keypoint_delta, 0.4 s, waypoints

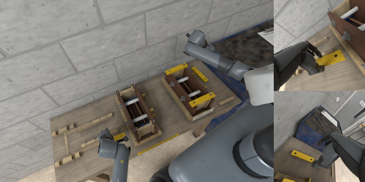R 370 735 755, 1 100 2, 96 -2 29, 42, tips 17 6 123, 27 86 125, 6 44 75, -13 40 67. L -229 840 258, 3 100 1, 56 -1 -83, 15, tips 16 -23 123, 25 -65 125, 6 -45 64, -13 -42 57. Base. Camera 931, -8 82 57, 100 10 0

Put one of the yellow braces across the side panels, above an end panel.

R500501500504499502495499499t500501500i499500500m500500500r500500500 L483430566518496516536498492t503483496i499515495m500500500r500499499 B500500500
